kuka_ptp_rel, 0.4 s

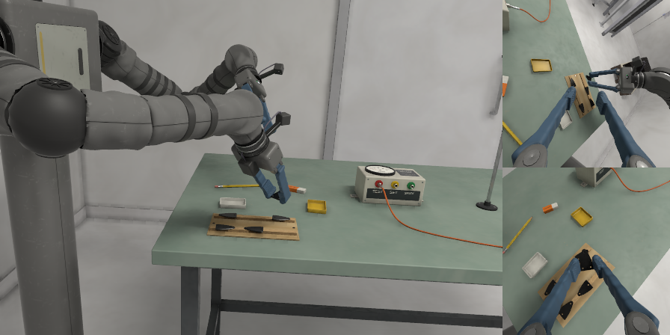R joints 75 31 -85 93 -119 59 -14, 612 12 94, 28 54 -80, 87 -49 -2, 26. L joints 34 47 -19 118 -126 87 4, 548 175 220, 43 -66 -62, -37 -75 55, 44. Camera 712 -862 416, -17 94 -29, 98 20 5

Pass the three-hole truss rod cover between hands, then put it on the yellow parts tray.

R: PTP_REL {A1 -2.32, A2 -4.56, A3 4.88, A4 -14.95, A5 23.61, A6 9.42, A7 -46.60}
R: GRIP(18.4)
L: PTP_REL {A1 2.20, A2 -10.34, A3 -2.78, A4 -18.24, A5 7.15, A6 3.79, A7 2.81}
L: GRIP(22.0)
